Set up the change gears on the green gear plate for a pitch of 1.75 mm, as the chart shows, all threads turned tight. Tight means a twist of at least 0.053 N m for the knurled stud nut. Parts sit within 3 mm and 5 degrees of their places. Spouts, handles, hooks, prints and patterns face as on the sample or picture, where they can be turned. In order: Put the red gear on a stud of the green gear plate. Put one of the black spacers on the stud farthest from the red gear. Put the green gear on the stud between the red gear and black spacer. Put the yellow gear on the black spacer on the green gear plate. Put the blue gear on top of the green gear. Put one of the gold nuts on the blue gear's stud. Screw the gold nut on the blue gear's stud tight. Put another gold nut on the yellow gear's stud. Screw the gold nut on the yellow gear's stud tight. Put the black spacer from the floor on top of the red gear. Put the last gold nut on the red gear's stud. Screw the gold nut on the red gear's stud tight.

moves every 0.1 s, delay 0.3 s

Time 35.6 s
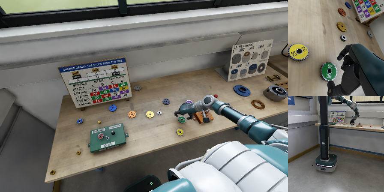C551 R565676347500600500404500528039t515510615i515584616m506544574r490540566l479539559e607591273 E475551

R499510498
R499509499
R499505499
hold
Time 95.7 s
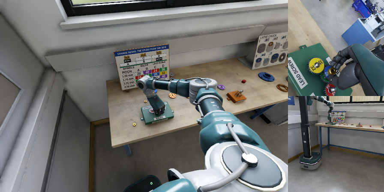C551 R524666353506600494567491426019t516525624i524560626m507559625r490540566l479539560e557586326 E475551

R501500499500555501500t502514497i498495497m499495497r500501499l500500499
R501500499500556500500t503522494i498493496m499493495r500500497l501500497e531502486
R502500498500557500500t504524493i498491496m499490495
R502500497500557500500i498490496r500500497l501501497
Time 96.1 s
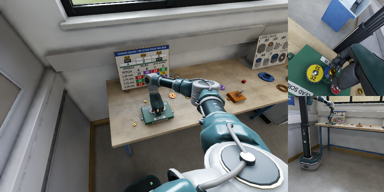C551 R524666353502600491520491403015t514524624i524555626m507554626r490540566l479539560e561587324 E475551

R503500497500557501500r500500497l501500497
R503500497500557501500m499489495
R503500496500557500500t506521493m499489494r500500497l500500498
R503500496500556500500
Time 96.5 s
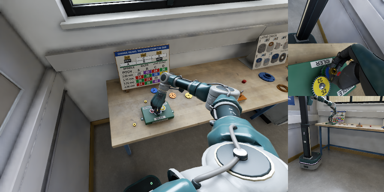C551 R524666353495600493442491419012t513528624i524554625m506554625r490540563l479539557e577588316 E475551

R503500495500547500500t507520494m500488493r500501497l500501498e530477479
R503500495500534500500
R503501495500527499500t507518495i497487495m500485493l500501498
R503501494500525499500i496486495r499501499
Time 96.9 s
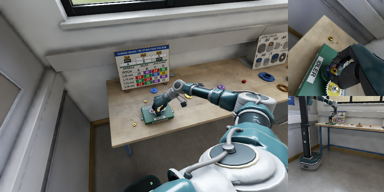C551 R524666354491600499401491488011t513530623i524555625m505556626r490540559l479539554e595583303 E475551

R503501494500523499500
R502501494500519499500t504517495i496485494m498487493r499501499l500501499
R502501493500516499500
R501501493499515499500t501517494i496483493m497486492r500501499
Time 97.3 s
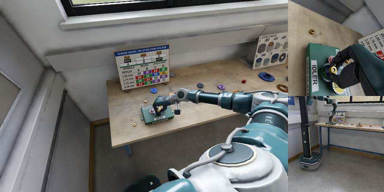C551 R524666354492600503406491533011t515531624i525557626m508557626r490541557l479541552e601575299 E475551

R501502493499514499500
R501501493500514499500e504513488
R502501494500515499500
R502501495500515499500
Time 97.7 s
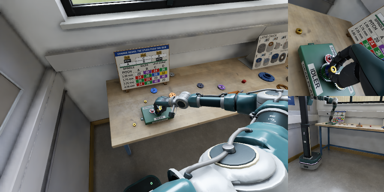C551 R524665354492600505418491556011t517531624i525558626m507556626r490542556l478541551e602573299 E475551

R502501495500521499500
R501501495500532499500t501515495r500501500
R502501496500541499500e491542479
R502500496500548499500e481552480
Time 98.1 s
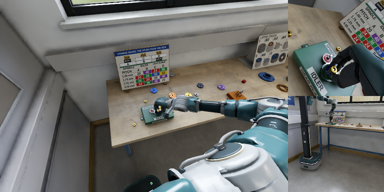C551 R524666354493600506432491572010t516532624i524559626m504555625r490542556l478541551e604578294 E475551

R502500496500554499500e467559484
R501500497500557499500t499515495i496481492m501490495e454561490
R501500497500557498500m501492496
R501500497500557498500t497517495m501493497
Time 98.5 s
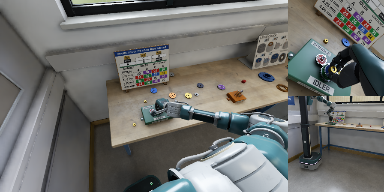C551 R524666354497600508480492598009t517532624i524559626m504553624r490543556l478541551e600595287 E475551

R501499497499556499500e435538506
R500499496499544499500t497520494i497484494m500495498
R500499497499530498500
R499498498500522499500e467512500
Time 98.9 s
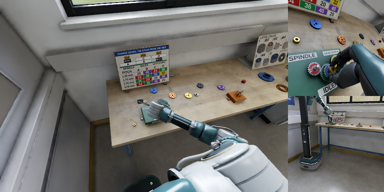C551 R525666354504600508559492581010t518529624i524557626m505551624r490543556l478541551e578618284 E475551

R500498498501520500500e452521483
R500499498500520500500e439523475
R500499498500525499500e427516479
R501499499500533499500e415504490
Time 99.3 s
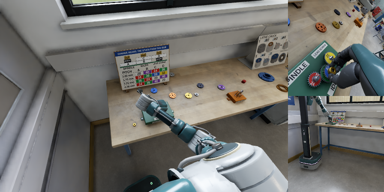C551 R525666354507600504591492541010t516528624i525556626m505551624r490543556l478541551e560626286 E475551

R501499499500539499500e412491502
R500499499500540499500e422479515
R500499499500539499500e437472523
R500499498500527499500e461477520
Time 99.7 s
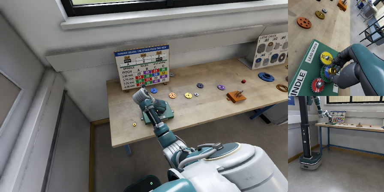C551 R526666354508600501600492504010t514528625i524555626m505552625r490543556l478541551e530633278 E475551

R500499498500512499500t504522493i497488495m500493496
hold
hold
R501498499t504520494i496489495m500494497
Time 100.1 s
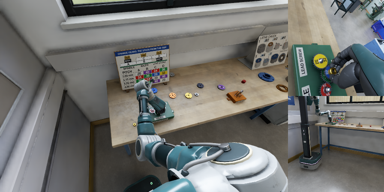C551 R526666354507600496588492453010t512528624i524554625m505553625r490543556l478541551e504624284 E475551

R500497499t501509498i498495498m500497499
R500496499t499500500i501500500m500501500
R500496499500497500500t499499500i501500500
R501496499500487500500t500499500i500501500m500502500e510508492
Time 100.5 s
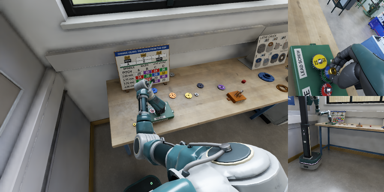C551 R526666354507600496587491451010t513528624i525554625m506553625r490543556l478541551e503623285 E475551

R501496499501475500500t500499500i499502500m500502500e527518483
R501496499501463500500t500497499i500504499m500504499e550526477
R500498498500454500500t501493499i500512499m500514499r500498503l500500503e564526475
R500500497500450500500t503494499i500511500m500512500r500497504l500499503e567520474
